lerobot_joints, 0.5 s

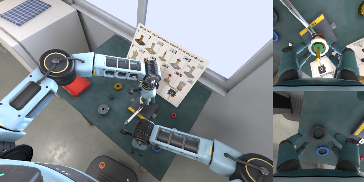R joints 93 36 -113 128 -102 72 -95, 323 -90 46, 1 0 -100, 99 15 1, 56, tips 18 -36 131, 19 36 131, -19 36 131, -19 -36 131. L joints 98 3 -108 67 -75 77 104, 512 -27 112, -1 0 -100, 74 68 0, 38, tips 18 27 130, 19 -27 131, -19 -27 131, -19 26 131. Torso joints 718. Base. Camera 193 -96 757, 46 17 -87, 43 -90 5
{"right_j1.pos": 93.4, "right_j2.pos": 36.2, "right_j3.pos": -113.4, "right_j4.pos": 128.3, "right_j5.pos": -102.0, "right_j6.pos": 71.6, "right_j7.pos": -94.8, "right_grip.pos": 50, "right_thumb_x.pos": 18.4, "right_thumb_y.pos": -36.1, "right_thumb_z.pos": 130.6, "right_index_x.pos": 18.6, "right_index_y.pos": 35.6, "right_index_z.pos": 130.5, "right_middle_x.pos": -18.6, "right_middle_y.pos": 36.1, "right_middle_z.pos": 131.0, "right_ring_x.pos": -18.6, "right_ring_y.pos": -35.9, "right_ring_z.pos": 130.9, "left_j1.pos": 98.1, "left_j2.pos": 2.7, "left_j3.pos": -108.2, "left_j4.pos": 67.2, "left_j5.pos": -75.1, "left_j6.pos": 77.1, "left_j7.pos": 104.2, "left_grip.pos": 34, "left_thumb_x.pos": 18.4, "left_thumb_y.pos": 27.1, "left_thumb_z.pos": 130.4, "left_index_x.pos": 18.6, "left_index_y.pos": -26.6, "left_index_z.pos": 130.7, "left_middle_x.pos": -18.6, "left_middle_y.pos": -27.2, "left_middle_z.pos": 130.7, "left_ring_x.pos": -18.6, "left_ring_y.pos": 26.2, "left_ring_z.pos": 130.6, "t1.pos": 717.6, "forward.pos": 0.0, "left.pos": 0.0, "turn_left.pos": 0.0}

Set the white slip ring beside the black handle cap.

{"right_j1.pos": 105.8, "right_j2.pos": 39.2, "right_j3.pos": -99.8, "right_j4.pos": 124.2, "right_j5.pos": -80.9, "right_j6.pos": 78.8, "right_j7.pos": -77.7, "right_grip.pos": 50, "right_thumb_x.pos": 18.4, "right_thumb_y.pos": -35.9, "right_thumb_z.pos": 130.6, "right_index_x.pos": 18.6, "right_index_y.pos": 36.1, "right_index_z.pos": 130.5, "right_middle_x.pos": -18.6, "right_middle_y.pos": 36.7, "right_middle_z.pos": 131.0, "right_ring_x.pos": -18.6, "right_ring_y.pos": -36.3, "right_ring_z.pos": 130.9, "left_j1.pos": 107.1, "left_j2.pos": 18.9, "left_j3.pos": -104.3, "left_j4.pos": 81.9, "left_j5.pos": -72.7, "left_j6.pos": 84.1, "left_j7.pos": 94.3, "left_grip.pos": 21, "left_thumb_x.pos": 18.2, "left_thumb_y.pos": 19.1, "left_thumb_z.pos": 128.6, "left_index_x.pos": 18.6, "left_index_y.pos": -14.1, "left_index_z.pos": 127.3, "left_middle_x.pos": -18.6, "left_middle_y.pos": -13.9, "left_middle_z.pos": 127.2, "left_ring_x.pos": -18.6, "left_ring_y.pos": 13.4, "left_ring_z.pos": 128.1, "t1.pos": 718.9, "forward.pos": -0.2, "left.pos": -0.1, "turn_left.pos": 0.0}
